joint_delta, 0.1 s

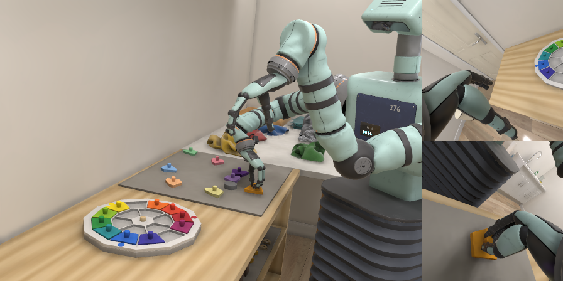R joints -17 70 5 124 125 -85 -50, 257 -332 33, 0 -1 -100, -5 100 -1, 6, tips 13 30 104, 20 49 105, 5 47 105. L joints 78 -10 10 89 53 -161 80, 575 52 326, 0 0 -100, -100 0 0, 81, tips 13 10 103, 18 -89 104, 3 -89 105. Torso joints 236. Base. Camera 1074 733 504, -50 -83 -24, -87 50 8

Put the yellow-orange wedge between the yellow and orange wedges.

R490524530523516511528494t500510497i499495498m500495498 B500500500
